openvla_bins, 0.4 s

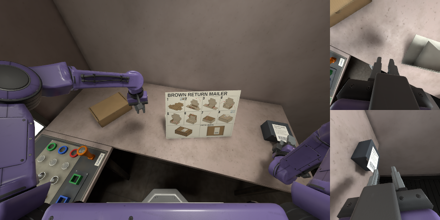R 613 155 618, 68 -43 60, 15 -72 -68, 36. L -135 1 690, 0 62 79, 99 -11 9, 22. Base. Head 0 52. Camera 735, 0 -62 -79

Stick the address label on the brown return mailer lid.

130 129 129 129 128 128 98 128 128 128 128 128 128 60 128 128 128 128 128
